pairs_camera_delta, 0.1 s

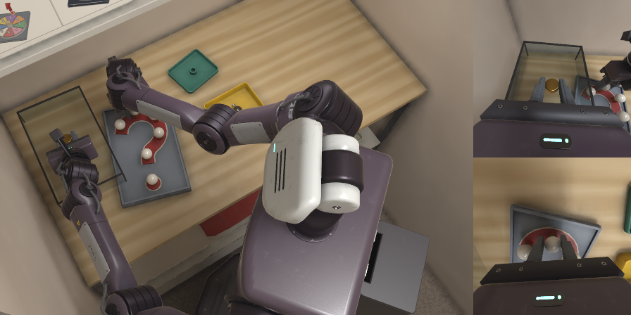R -302 -138 1513, -4 39 92, 82 -51 25, 33. L -442 -49 1340, -41 -44 80, 88 -42 22, 27. Base. Camera 1406, 4 -39 -92

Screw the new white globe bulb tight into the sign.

R: position x=-1 y=+1 z=+0 rotation rx=-0.1 ry=+0.7 rz=+1.4 grip=+11 | L: position x=+0 y=+0 z=-1 rotation rx=+0.1 ry=+0.0 rz=+0.0 grip=-27 | base forward=+0 left=+0 turn_left=+0.0
